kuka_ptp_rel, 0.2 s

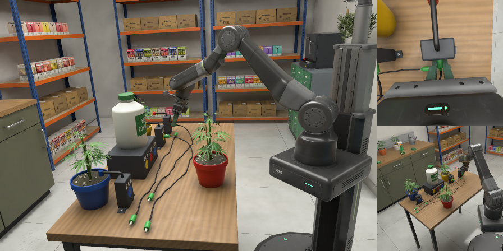R joints 70 58 57 12 48 -34, 277 -671 52, 25 -23 -94, -67 -74 0, 14. Torso joints 442. Base. Camera 985 547 513, -52 -79 -32, -82 56 -5

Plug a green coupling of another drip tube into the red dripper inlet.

PTP_REL {A1 0.00, A2 -0.12, A3 0.20, A4 -0.03, A5 -0.12, A6 0.02}
GRIP(0.2)
